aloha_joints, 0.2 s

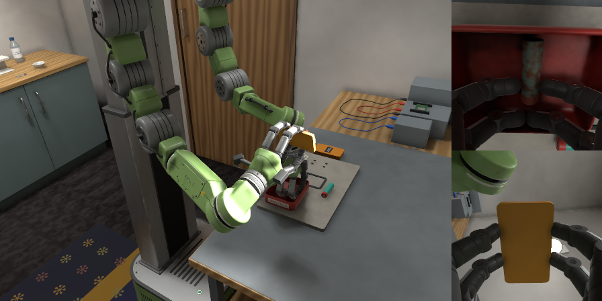R joints 20 -4 39 49 -122 129 40, 508 -90 309, 15 96 24, -4 -24 97, 47, tips 19 -32 145, 18 31 145, -18 31 145, -18 -32 145. L joints -26 -7 32 68 31 -108 -30, 458 39 25, 9 0 -100, -1 100 0, 17, tips 18 19 130, 18 -14 131, -18 -8 129, -18 8 129. Torso joints 754. Base. Camera 809 -791 750, -50 69 -53, 83 55 -6
[-0.447, -0.118, 0.564, 1.179, 0.550, -1.877, -0.516, 0.14, 0.018, 0.019, 0.130, 0.018, -0.014, 0.131, -0.018, -0.008, 0.129, -0.018, 0.008, 0.129, 0.354, -0.072, 0.686, 0.847, -2.135, 2.244, 0.702, 0.37, 0.019, -0.032, 0.145, 0.018, 0.031, 0.145, -0.018, 0.031, 0.145, -0.018, -0.032, 0.145, 0.754, 0.000, 0.000, 0.000]

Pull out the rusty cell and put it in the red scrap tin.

[-0.446, -0.147, 0.622, 1.210, 0.593, -1.961, -0.483, 0.19, 0.018, 0.021, 0.130, 0.018, -0.018, 0.131, -0.018, -0.018, 0.130, -0.018, 0.018, 0.130, 0.354, -0.074, 0.687, 0.849, -2.135, 2.244, 0.702, 0.25, 0.019, 0.015, 0.120, 0.018, -0.030, 0.100, -0.018, -0.030, 0.100, -0.018, 0.030, 0.102, 0.754, 0.000, 0.000, 0.000]
